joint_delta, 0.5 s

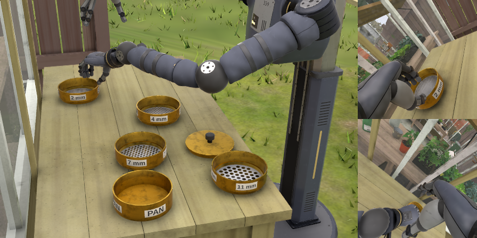R joints 90 29 -65 95 -121 97 -124, 604 -108 312, 0 0 -100, 100 0 0, 96, tips 15 -12 123, 21 106 124, 4 106 125, -13 107 122, -28 104 102. L joints 61 -2 -69 61 52 -31 2, 639 -208 86, 25 -35 -90, -52 74 -43, 30, tips 15 -24 124, 21 -69 126, 4 -69 125, -12 -70 122, -27 -72 109. Torso joints 664. Base. Camera 815 1302 708, -27 -84 -47, -95 31 0

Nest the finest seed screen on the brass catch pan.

R500500500501500500500500 L521494373434565612522483t500492500i500511500m500509500r500509500l500510500 B500500500
